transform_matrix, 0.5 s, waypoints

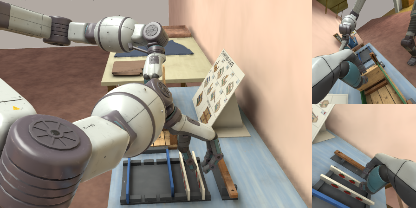R 721 -254 73, 6 -2 -100, 96 -26 6, 14, tips 22 41 153, 30 75 155, 6 75 154. L 692 106 139, -4 -11 -99, 28 95 -12, 2, tips 22 -47 153, 29 -69 154, 5 -69 154. Base. Camera 353 -1053 623, 27 88 -38, 95 -30 -3
right matrix: 0.262 0.963 0.059 0.721 0.965 -0.261 -0.023 -0.254 -0.007 0.063 -0.998 0.073; gripper: 0.014; thumb: 0.022 0.041 0.153; index: 0.030 0.075 0.155; middle: 0.006 0.075 0.154
left matrix: -0.959 0.281 -0.042 0.692 0.284 0.952 -0.114 0.106 0.008 -0.122 -0.993 0.139; gripper: 0.002; thumb: 0.022 -0.047 0.153; index: 0.029 -0.069 0.154; middle: 0.005 -0.069 0.154
base: 0.000 0.000 0.000

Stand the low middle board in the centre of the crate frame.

right gripper: 0.013; middle: 0.006 0.074 0.154
left matrix: -0.956 0.289 -0.043 0.692 0.292 0.950 -0.112 0.107 0.008 -0.119 -0.993 0.120; gripper: 0.000; thumb: 0.024 -0.061 0.148; index: 0.030 -0.061 0.151; middle: 0.006 -0.065 0.152
